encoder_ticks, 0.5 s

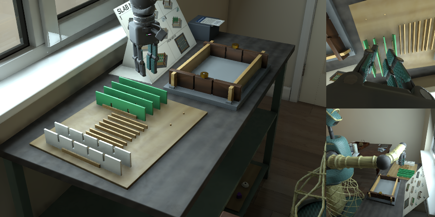R joints 94 17 86 85 95 88 116, 783 96 164, -2 -1 -100, 74 67 -2, 26. Torso joints 593. Camera 451 1269 754, 20 -83 -52, -97 -23 0
3119,2238,3026,3020,3128,3051,3369,26,593

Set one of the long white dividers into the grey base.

3106,2068,3032,2719,3118,3059,3041,22,592
